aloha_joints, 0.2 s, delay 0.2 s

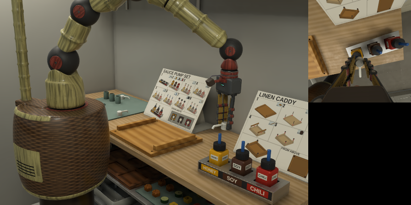R joints 70 29 27 72 0 53 -42, 263 -628 215, 0 1 -100, -48 -88 -1, 28. Torso joints 345. Base. Camera -937 -1148 664, 78 56 -28, 58 -82 0
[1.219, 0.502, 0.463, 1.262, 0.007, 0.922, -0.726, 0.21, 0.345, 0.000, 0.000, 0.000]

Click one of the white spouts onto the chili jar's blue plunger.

[1.295, 0.739, 0.331, 0.984, -0.001, 1.087, -0.943, 0.14, 0.345, 0.000, 0.000, 0.000]
